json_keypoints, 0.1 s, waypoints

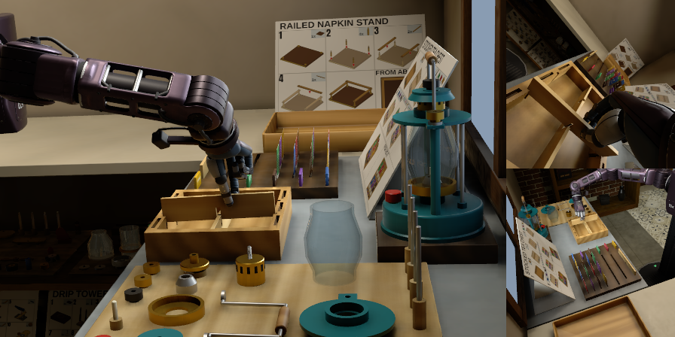R 492 -415 899, 12 3 -99, 25 97 6, 2, tips 13 31 104, 20 45 105, 5 46 105, -8 36 47, -18 35 43. Base. Camera 402 -1701 1263, 10 97 -24, 99 -12 -6
{"arm": {"points": [477.0, -417.7, 1017.6, 489.1, -425.1, 898.0, 494.5, -403.9, 899.2], "thumb": [12.6, 31.0, 104.3], "index": [20.4, 45.2, 105.5], "middle": [5.2, 45.7, 105.1], "ring": [-8.2, 35.6, 47.1], "little": [-18.3, 34.9, 42.8]}, "base": [0.0, 0.0, 0.000]}

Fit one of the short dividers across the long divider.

{"arm": {"points": [480.2, -417.7, 1014.8, 491.6, -423.9, 895.1, 496.6, -404.6, 896.2], "thumb": [12.9, 39.0, 101.9], "index": [19.2, 40.9, 103.8], "middle": [5.4, 41.9, 103.3], "ring": [-8.3, 35.3, 47.3], "little": [-18.0, 34.9, 42.7]}, "base": [-0.1, -0.1, 0.000]}
